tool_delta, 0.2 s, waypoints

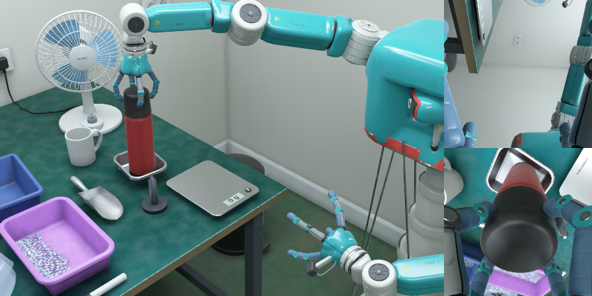R -249 716 1398, -8 100 -1, 34 2 -94, 66, tips 0 -39 122, 41 0 123, 0 41 123, -39 0 123. L 181 860 1028, -55 -4 83, -62 -64 -44, 126, tips 0 82 118, 82 0 118, 0 -81 118, -82 0 118. Camera 1718, -1 54 84, 100 2 0

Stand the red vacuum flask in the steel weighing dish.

R500500498500500500501t500498500i502500500m500502500r498500500 L500500500t500500500i501500500m500500500r500500500
